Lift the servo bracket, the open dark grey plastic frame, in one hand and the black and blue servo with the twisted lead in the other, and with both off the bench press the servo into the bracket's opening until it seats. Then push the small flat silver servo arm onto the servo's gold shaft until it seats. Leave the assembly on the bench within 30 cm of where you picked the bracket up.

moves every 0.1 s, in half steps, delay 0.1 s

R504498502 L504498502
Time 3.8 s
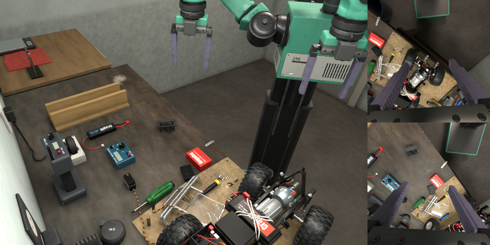C540 R504599434500600500598500482080e521552505 L582592389500600500598500482080e653551402

R504492502 L504494502
R502478502e500482498 L502480502e498482500
R502462502e500464498 L502462502e498464500
R502452502e498456498 L504452502e498456500
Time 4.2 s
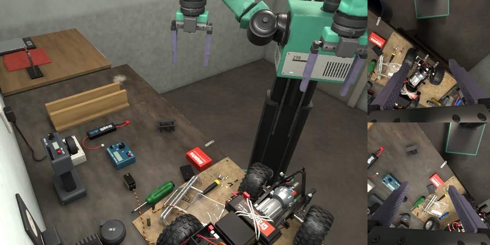C540 R504596434500600500598500482080e521550505 L582590389500600500598500482080e653550402

R504450502e498458498 L504450504e498456502
R504454502e498460498 L502454502e498458500
R502464502e500460500 L502464502e500462498
R502478502e500468502 L502478502e502472496
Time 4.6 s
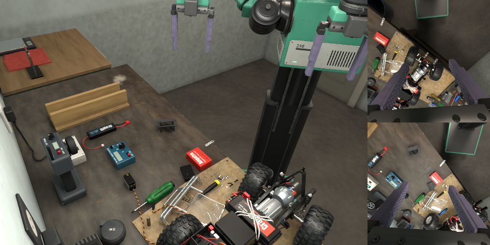C540 R504585434500600500598500482080e521541505 L582578389500600500598500482080e653540403

hold
hold
hold
hold
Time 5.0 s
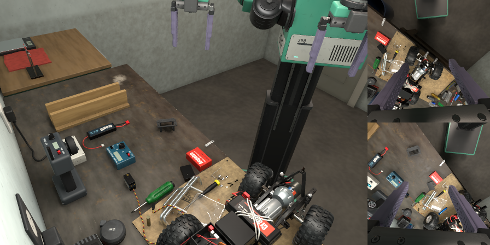C540 R504584434500600500598500482080e521537505 L582577389500600500598500482080e653536402

hold
R496510494498504502496 L500498502504502506462
R486526482496510506500 L492498500510504512500
R473550465494516510500 L482498496519508522500
R461570451492522512500 L474498493527510533500
